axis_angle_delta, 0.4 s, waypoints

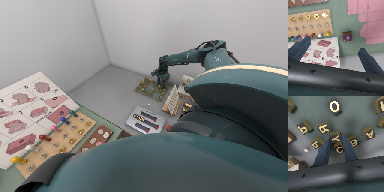R 450 -547 55, 1 0 -100, 100 1 1, 30. L 433 392 400, 0 0 -100, 0 100 0, 110. Base. Head -41 49. Camera 88 -51 593, 49 -43 -75, -66 -75 0

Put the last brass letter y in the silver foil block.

right position: 0.0 0.0 -2.3; rotation: 0.13 0.17 0.98 0.4
left position: 0.0 0.0 0.0
base: 0.0 0.0 0.0
